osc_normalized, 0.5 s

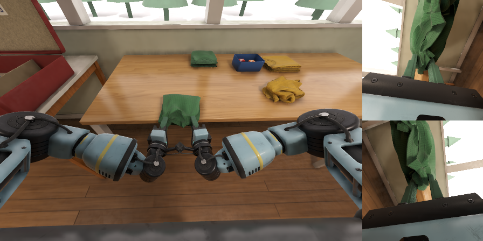R 558 -63 9, 99 13 -9, 9 1 100, 28. L 557 59 10, 99 -14 -9, -9 1 -100, 26. Base. Head -1 50. Camera 218 -2 419, 65 -2 -76, -2 -100 0

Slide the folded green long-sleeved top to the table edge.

[0.019, 0.001, 0.003, 0.000, 0.000, 0.000, 0.63, 0.018, -0.002, 0.007, 0.000, 0.000, 0.000, 0.62, 0.000, 0.000, 0.000, 0.000, 0.000]
